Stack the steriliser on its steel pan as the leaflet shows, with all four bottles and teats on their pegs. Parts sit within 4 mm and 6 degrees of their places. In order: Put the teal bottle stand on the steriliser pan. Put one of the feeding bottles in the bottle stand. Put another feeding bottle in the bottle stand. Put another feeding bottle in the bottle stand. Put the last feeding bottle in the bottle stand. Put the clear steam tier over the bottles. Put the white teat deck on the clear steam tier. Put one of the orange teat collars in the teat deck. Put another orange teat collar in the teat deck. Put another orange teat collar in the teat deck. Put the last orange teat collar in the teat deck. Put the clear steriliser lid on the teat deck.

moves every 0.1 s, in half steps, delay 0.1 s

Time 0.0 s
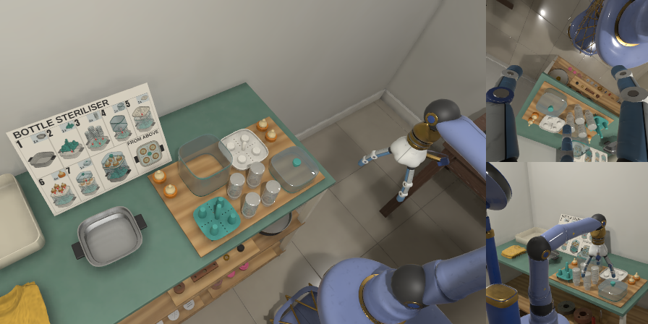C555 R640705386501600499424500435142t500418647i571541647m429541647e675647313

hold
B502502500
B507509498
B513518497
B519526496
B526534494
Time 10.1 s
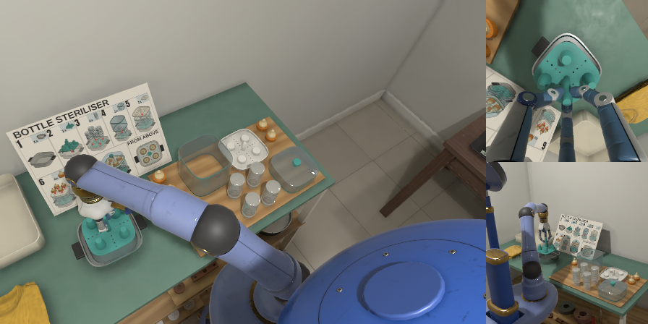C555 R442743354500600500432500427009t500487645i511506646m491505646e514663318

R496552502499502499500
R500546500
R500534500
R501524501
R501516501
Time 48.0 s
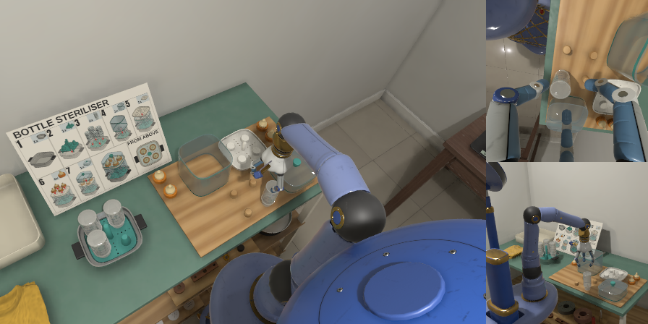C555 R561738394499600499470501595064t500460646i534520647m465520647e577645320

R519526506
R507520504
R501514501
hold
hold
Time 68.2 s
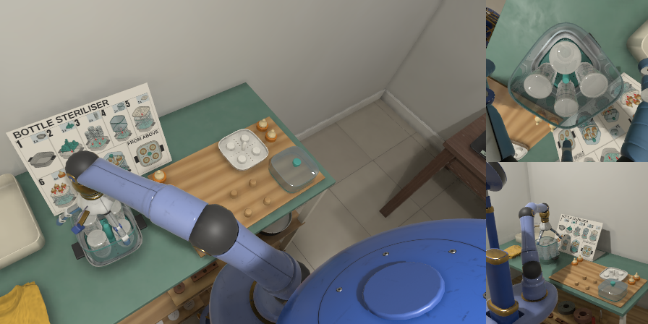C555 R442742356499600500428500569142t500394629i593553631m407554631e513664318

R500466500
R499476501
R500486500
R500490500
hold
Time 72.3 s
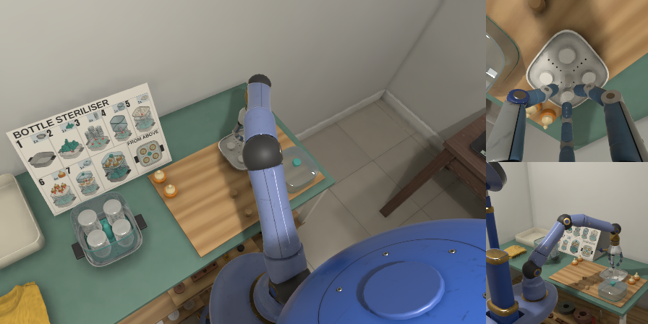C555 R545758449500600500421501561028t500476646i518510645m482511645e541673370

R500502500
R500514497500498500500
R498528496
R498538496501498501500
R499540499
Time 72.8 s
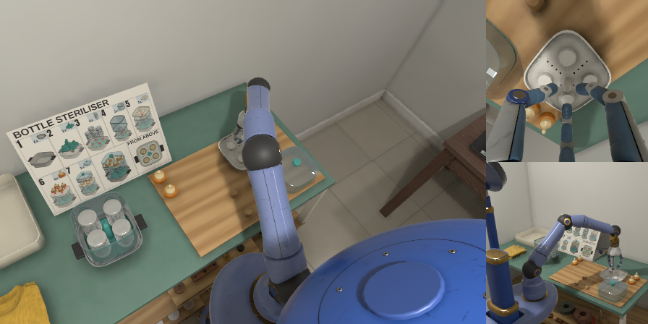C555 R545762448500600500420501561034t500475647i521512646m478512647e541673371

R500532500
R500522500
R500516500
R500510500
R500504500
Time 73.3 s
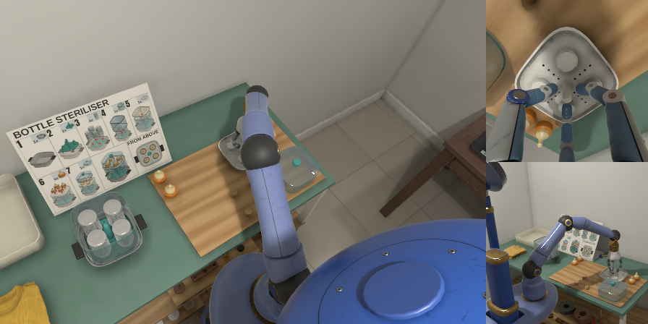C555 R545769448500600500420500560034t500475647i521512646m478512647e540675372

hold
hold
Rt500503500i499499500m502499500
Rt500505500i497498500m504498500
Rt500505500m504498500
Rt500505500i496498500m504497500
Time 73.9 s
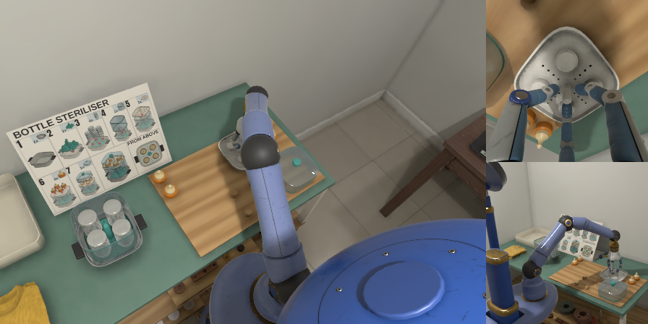C555 R545769448500600500420500560030t500478647i520511646m480512647e540676372

Rt500505500i496498500m504497500
Rt500505500m504497500
Rt500505500i496498500m505498500
Rt500505500i496498500m505498500
Rt500505500m505498500
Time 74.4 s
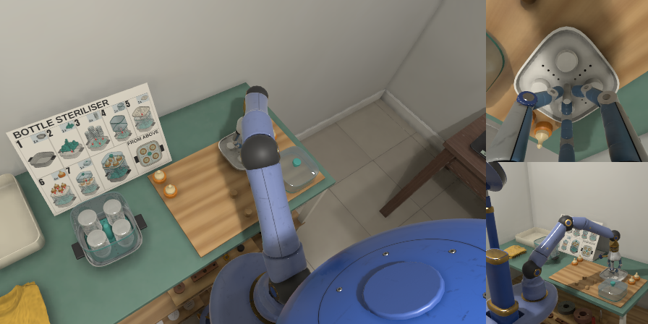C555 R545769448500600500420500560015t500486647i515508646m487508647e540676372

Rt500499500i496498500m505497500
Rt500500499i499500500m501499499
Rt500512494i487492492m514491491
Rt500523487i475486481m526485479
Rt500529481i467481471m534480469
R500496500t500525483i470483475m531482473
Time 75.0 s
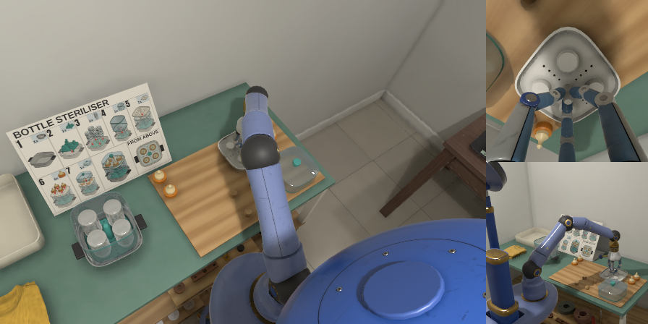C555 R545770448500600500420500560007t500490646i511507645m490506646e540676372

R497482497t500519489i477486483m524485482
R491464489
R474446475
R455434460t500520488i475485482m526484480
R440434447500502500500t500523485i472484478m529483476
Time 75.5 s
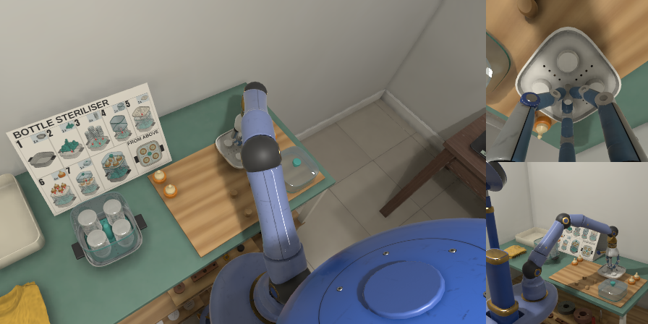C555 R541761445500600501420499560007t500490646i511507645m490506646e540672369

R434438439t500526482i469482474m532481472e477460436
R430442435497502500500t500527482i468482473m533481471e478464437
R425444433497504500500t500526482
R427446435
R427446435
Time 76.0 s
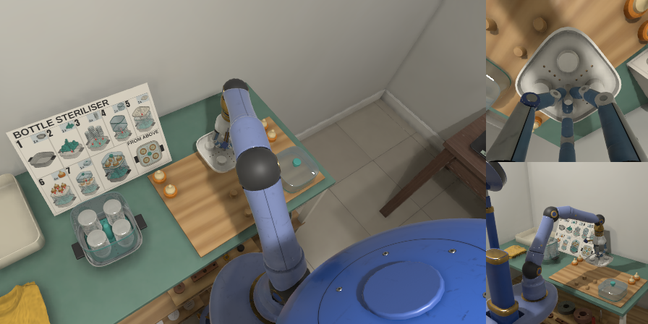C555 R525747430500600501421499562007t500490646i511507645m491507646e535661352

R425448433497502500500
R425450433497504500500
R425452431
R424456429500502500500
R422462431500504500500
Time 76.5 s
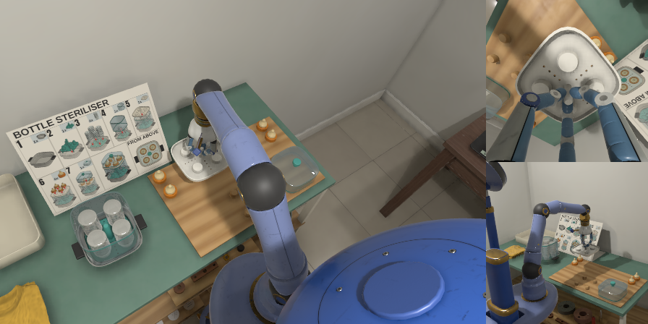C555 R504733411500600500423500564007t500490645i511507645m491507646e536654338

R421466429
R419472428499502501500e487498467
R419476428499502501500
R418480427
R419484428497502500500
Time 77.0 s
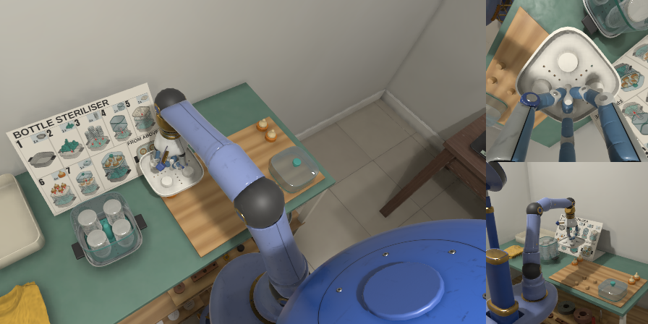C555 R483725392500600501425499566007t500490645i511507645m491507646e534652328

R419490425497504500500
R416494425
R416498425
R416500425499502501500
R418500427
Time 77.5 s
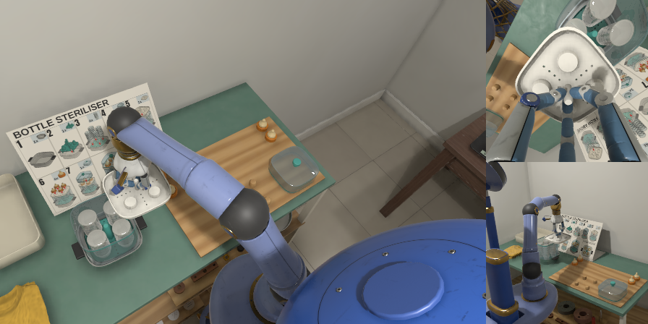C555 R461723372500600500426500567007t500490645i511507645m491507646e527655323

R421500429501502501500
R431506439e461524478
R446512449499502501500e465522482
R464516468
R481516483
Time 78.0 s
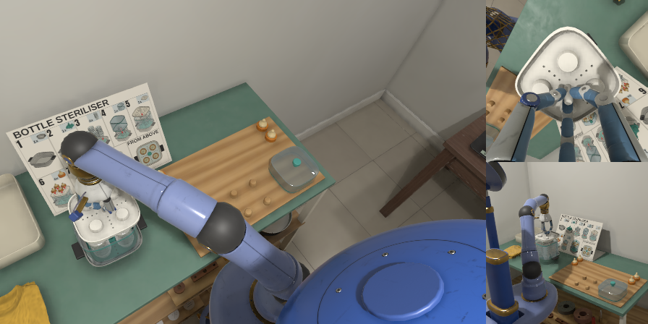C555 R443725356501600500427500569007t500490645i511507645m491507646e516661318

R491514492i467483472
R497512497
hold
hold
hold
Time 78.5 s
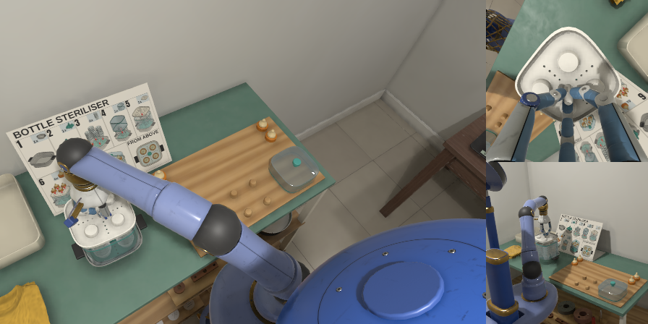C555 R441728354500600500428500569007t500491645i511507645m491507646e515663317

hold
R501510499503500500500
R504520498504500498500
R504522498
R503518500
R500514500
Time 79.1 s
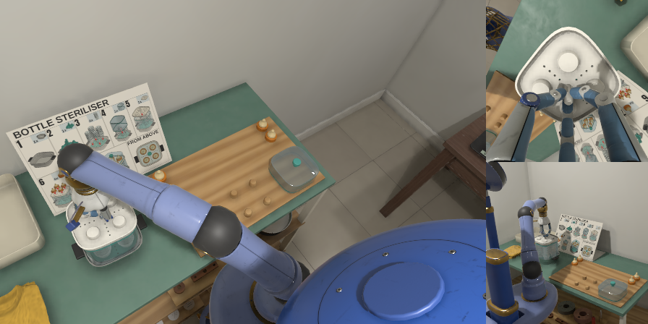C555 R442732354501600501427500569007t500491645i511507645m491507646e515662316

R500510500501500501500
R500506500
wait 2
Rt500514492i482490488m519489488
Rt500501500i499500500m501500500
Rt500499500i501500500m499500500
Rt500499500i501501500m499500500
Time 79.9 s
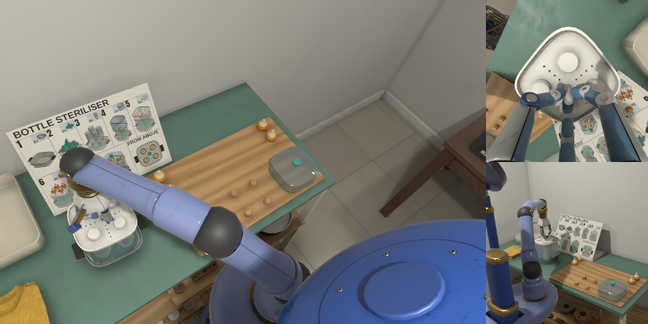C555 R442734354500600502428499569009t500490646i512508646m490507647e515662316

Rt500498499i501501499m499500499
Rt500498499i501501499m498501499
Rt500490500i508504500m492505499
Rt500484501i513507501m487507500
Rt500481501i516508501m484508501
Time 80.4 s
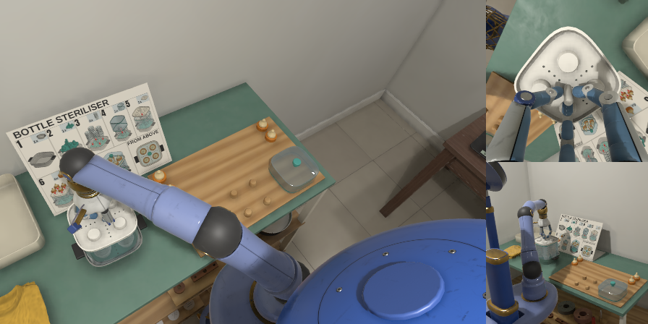C555 R442734354500600502428499569023t500482646i517511645m484510646e515662316

Rt500483501i516508501m485508501
Ri509505500
Ri504502500
Rt500498500
hold
R500490500m499500500
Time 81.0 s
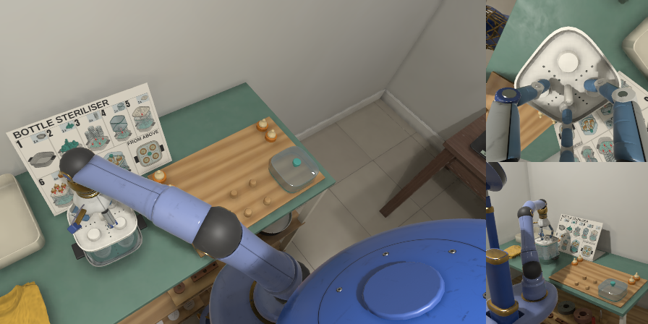C555 R442734354500600502428499569061t500461647i533519646m467519647e515662316

R500472500
R503456503
R509448508
R517454517
R529468531499502499500
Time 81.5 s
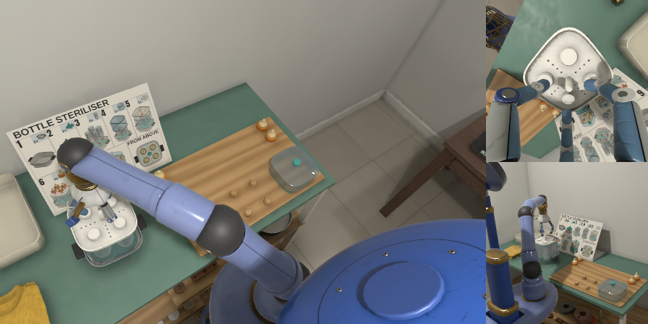C555 R443725355500600502427498569062t500461647i533519646m466519647e516661317

R541486544
R553504558
R562520569500502500500
R567532576500504500500
R568538580500504500500
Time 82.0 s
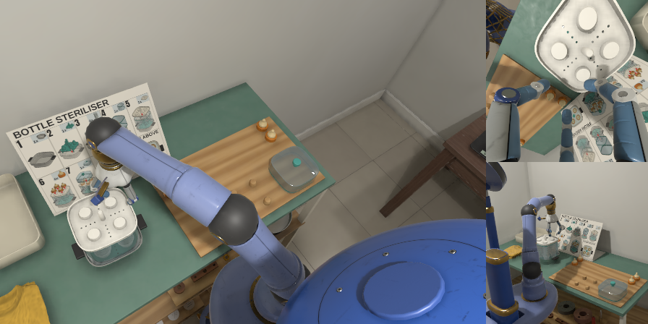C555 R456725369500600501429499570062t500461647i533519646m466519647e522658321

R570540578499504499500e513496522
R570542578e507500522
R567546576500504500500
R560550567
R553556558500502500500
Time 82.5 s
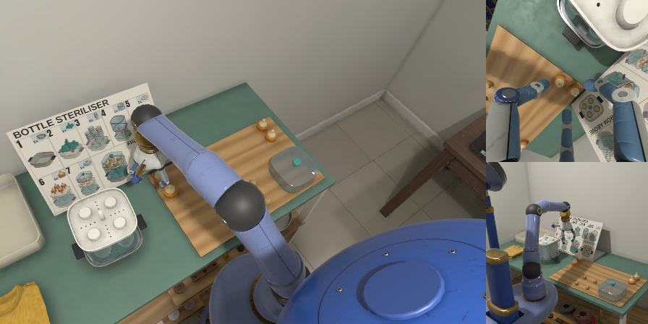C555 R473736389500600500431500573062t500461647i533519646m466519647e525657328

R539562546
R526566531
R515568516
R506568505
R501558501
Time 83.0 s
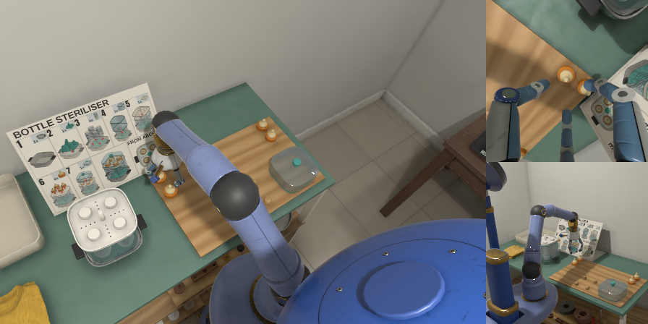C555 R481754398500600499432501573062t500461647i533519646m466519647e523660335

R500542500
R499526499
R499516499500502500500
R500510500
hold
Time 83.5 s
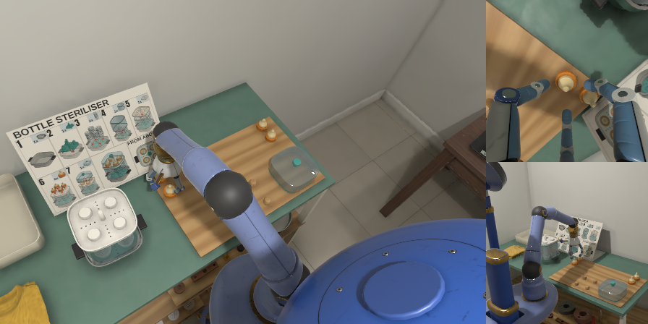C555 R481762398501600500432501573062t500461647i533519646m466519647e520663337

hold
R500498500
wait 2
R503516500
R503532500
R503544500501498501500
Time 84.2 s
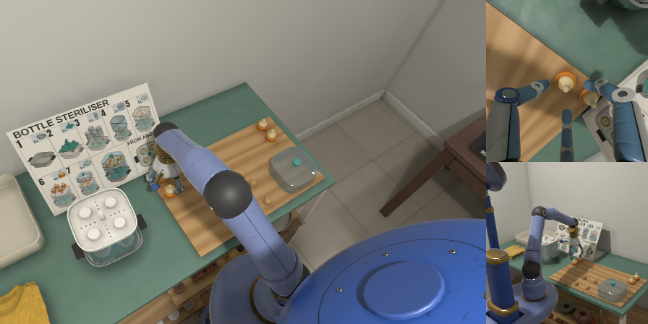C555 R482764398500600500432501573062t500461647i533519646m466519647e520663337

R501548501
R500542500e483516507
R500530500e486514504
R501518499
R500510500
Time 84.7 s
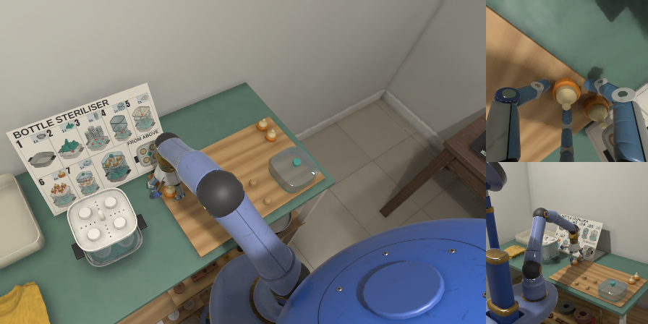C555 R482775398500600500432500573062t500461647i533519646m466519647e516667339

hold
R500502500
hold
hold
Rt500506500i495497500m505497500
Rt500512500i491495500m510494500
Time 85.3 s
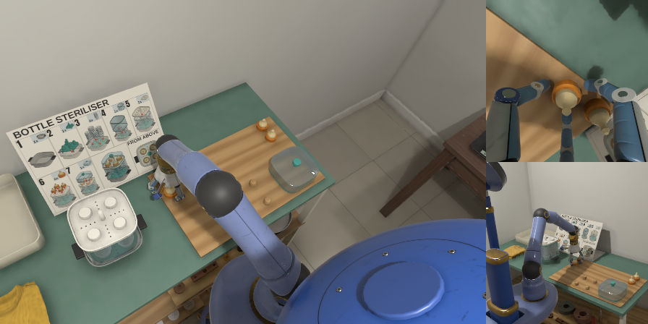C555 R482776398500600500432500573061t500461647i533519646m466519647e516667339

Rt500509500i493496500m508496500
Rt500508498i490494497m511494497
Rt500518493i477487490m523487489
Rt500527487i467481480m533481479
R500490500t500527486i466481479m534481479
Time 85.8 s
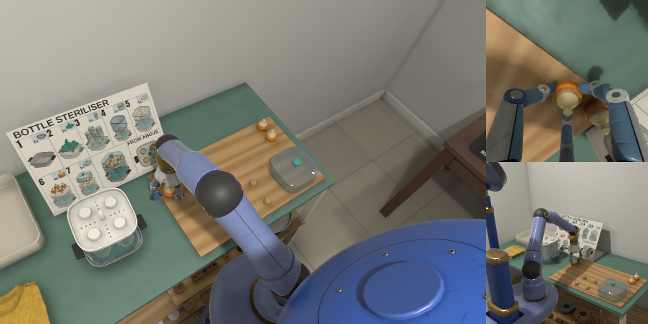C555 R482776398500600500432500573040t500472646i525514646m475514646e516667339

R500472497t500526487i468481480m533482480
R495446490500496500500t500525488i469481481m532482481
R485420481500488500500
R476404470500480500500
R471400461499474499500
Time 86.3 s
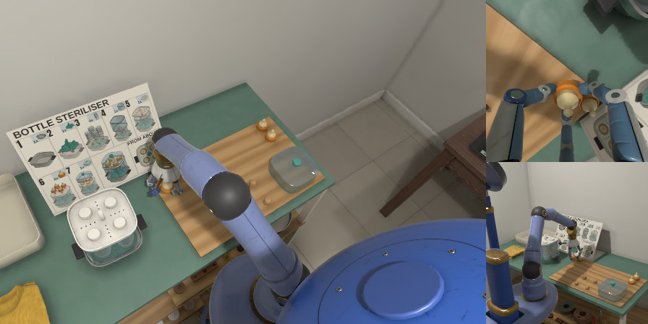C555 R480763396500600501427499569039t500473646i524515646m475514646e519663336

R466402454499470499500
R460406448499468499500
R457408443500464500500
R454412440500464500500
R451414438499462499500
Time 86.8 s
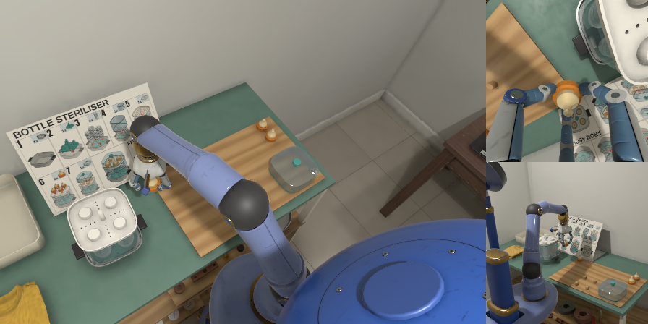C555 R471741384500600500412499548039t500473646i524515646m475514646e527656328

R450422433499462499500e494498476
R445434429499464499500
R442444424500464500500
R440460423500466500500
R439478421499470499500
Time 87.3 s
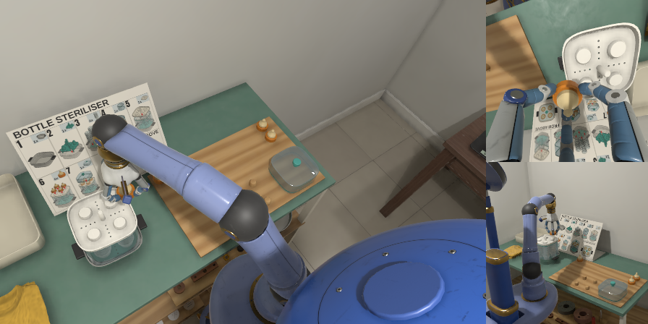C555 R456720364500600500401500513039t500473646i524515646m475514646e527655322

R438496423499472499500
R438512423500474500500t500524488i470480481m532483481
R448528432499478501500
R462542450499484501500
R477544472499490501500
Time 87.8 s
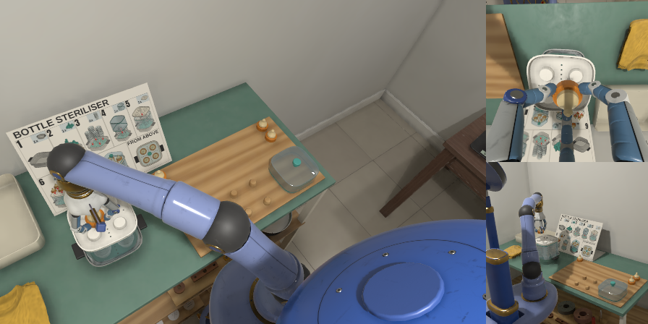C555 R441722345501600500400501491039t500473645i524514646m476514646e519660318

R488538487
R496526496t500525488i469480480m532482480
R500518500
R503510500
hold
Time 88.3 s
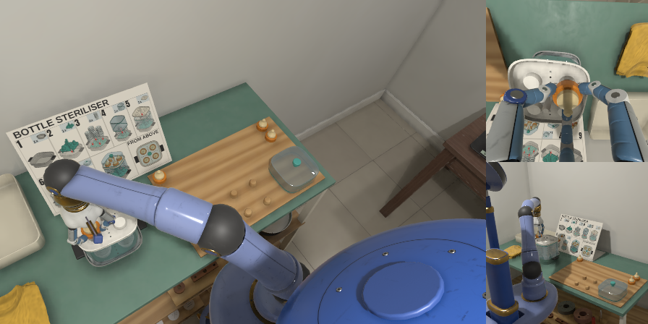C555 R439731342500600500401500488039t500473646i524514646m476514646e516661317

hold
hold
R500512500
R503524500
R503526500
R500522500
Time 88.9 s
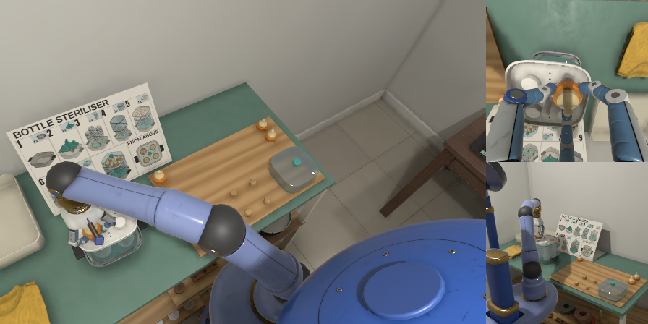C555 R439733342500600500401500488039t500473646i524514646m476514646e516661317

R500520500
R500516500
R500510500
R500508500
hold
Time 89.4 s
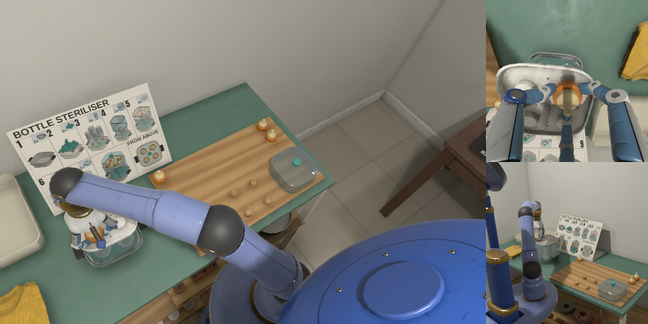C555 R439738342500600500401500488039t500473646i524514646m476514646e516662317

hold
R500500500
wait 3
Rt500521490i473482484m529485484
Rt500509497i488492495m513493495
Rt500499500i500500501m500500501
Rt500499500i501501500m499501500
Rt500499500i501501500m499501500
Rt500499499i501501499m499501499
Rt500498500i501501500m498501500
Rt500498500i501501500
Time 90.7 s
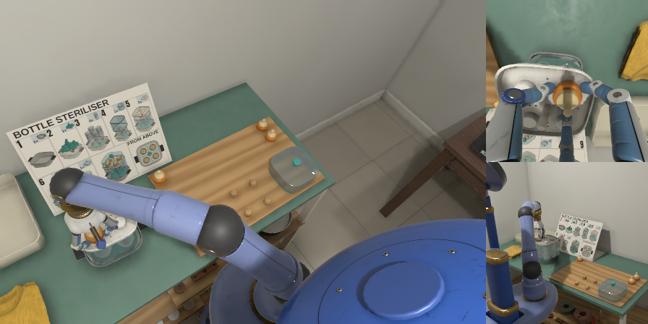C555 R439738342500600500401500488045t500471646i526516646m473515646e516662317

R500498500
R500486500t500498500i501500500
R501468501i502500500m499501500
R503446503t500498501i502500501
R503428505
R513428525500506500500
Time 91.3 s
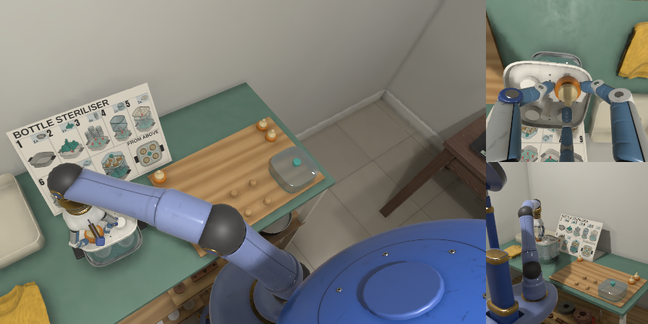C555 R439732342500600500401500488050t500467646i529516646m471517646e517661317

R524438551500516500500
R534454576500524500500
R540468590500528500500
R545482594500532500500
R545490591500532500500
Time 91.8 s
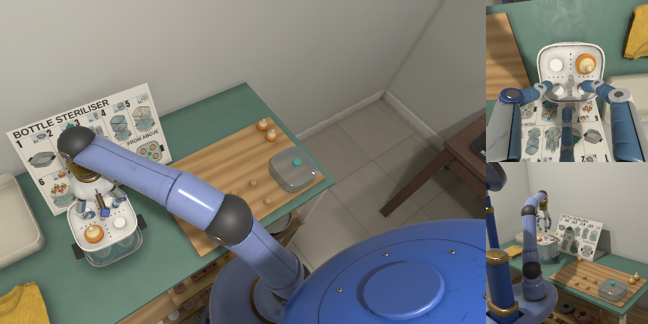C555 R444718354500600500400500500052t500466647i529517647m471517646e520659322

R542506588500534500500
R540522587500536500500
R537538584500538500500
R536550580501538499500
R534560576501538499500
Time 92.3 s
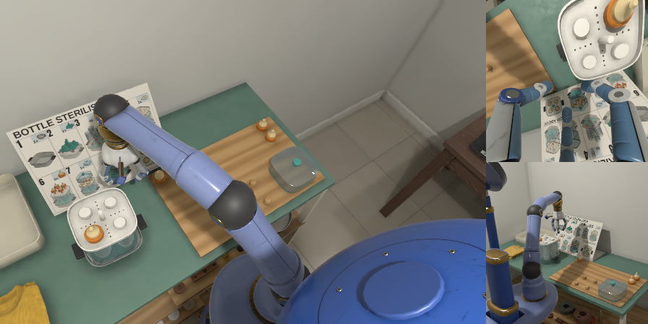C555 R456721380499600499406500534052t500466647i529517647m471517646e522660330

R532566572500538500500e487516521
R532574569501538501500
R531580568501536501500
R531586568500536500500
R528586565500532500500
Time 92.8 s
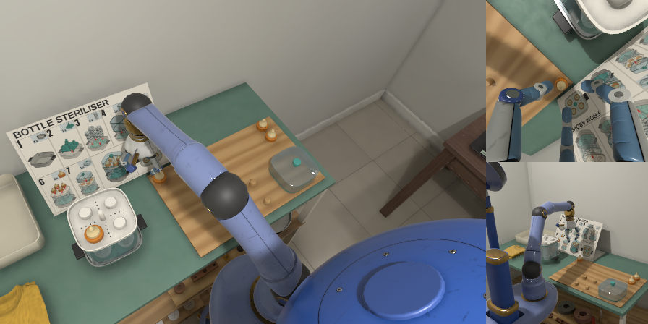C555 R465739399500600500423500564052t500466647i529517647m471517646e518665338

R524580551503526500500
R518572537503520500500
R510554522501512501500
R505538510
R501524501
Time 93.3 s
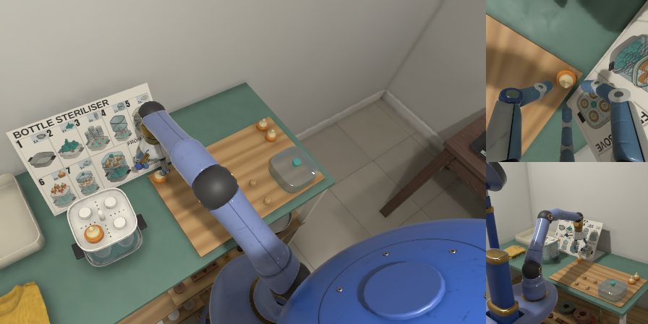C555 R470759411500600500439500579052t500466647i529517647m471517646e514672346

R500514500
hold
R501502501
hold
R500500500
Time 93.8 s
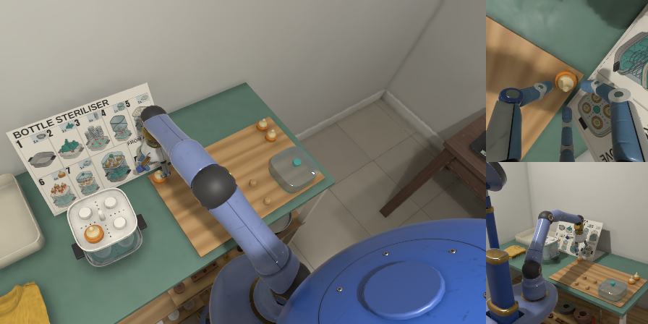C555 R471763412500600500439500580052t500466647i529517647m471517646e513673347

Rt500498500i501501500m498501500
R501512499t500495500i504503500m495503500
R504530501t500495500
R504544501
R501550501
R500544500
